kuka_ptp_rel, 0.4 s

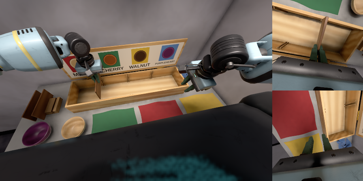R joints 121 75 -98 139 -96 85 -25, 358 -303 200, 20 0 -98, 98 0 20, 30. L joints 117 28 -104 90 97 -79 60, 523 136 157, -1 0 -100, 0 100 0, 5. Torso joints 465. Base. Head -12 55. Camera 146 -14 551, 56 -11 -82, -20 -98 0

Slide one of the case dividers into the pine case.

R: PTP_REL {A1 0.00, A2 -0.06, A3 0.00, A4 -0.06, A5 0.01, A6 0.00, A7 0.00}
L: PTP_REL {A1 -1.11, A2 -0.14, A3 -0.33, A4 -0.26, A5 -0.89, A6 0.87, A7 0.01}
L: GRIP(0.2)
